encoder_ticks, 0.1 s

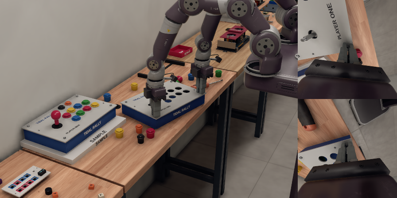R joints -35 35 38 89 0 18 -35, 365 23 72, 0 0 -100, -94 35 0, 8. L joints 18 38 36 83 0 22 35, 438 309 72, 0 0 -100, -80 61 0, 8. Torso joints 838. Base. Camera -302 1646 893, 45 -78 -44, -87 -50 -1
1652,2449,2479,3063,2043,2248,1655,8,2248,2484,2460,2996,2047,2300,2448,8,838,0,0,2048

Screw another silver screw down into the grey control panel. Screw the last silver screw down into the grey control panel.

1653,2448,2481,3062,2044,2250,1975,0,2248,2483,2460,2997,2045,2302,2133,0,838,0,0,2048
